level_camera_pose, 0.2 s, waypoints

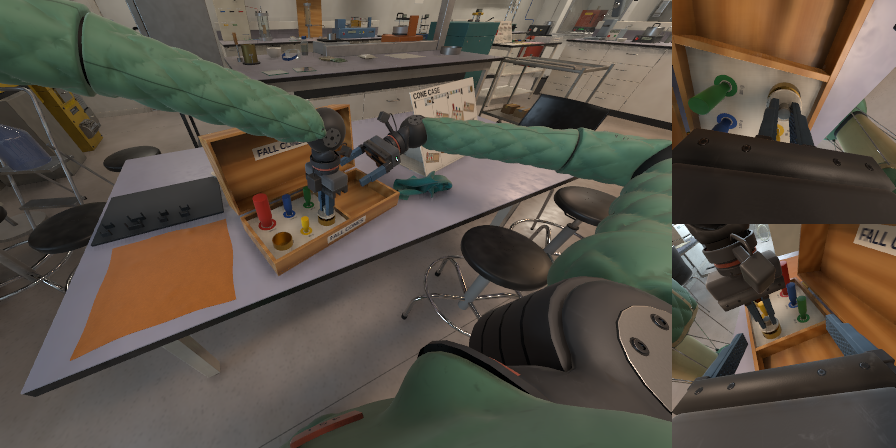R 48 321 561, -84 36 -40, -43 0 90, 110. L -26 387 475, -1 100 0, 64 1 -77, 16. Base. Head -29 43. Camera 463, 0 68 73, 100 0 0
R512580390416536460457500590110 L494597369499600500564501423016 B500500500 E500500

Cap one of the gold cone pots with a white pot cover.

L493597369499600500564501423000
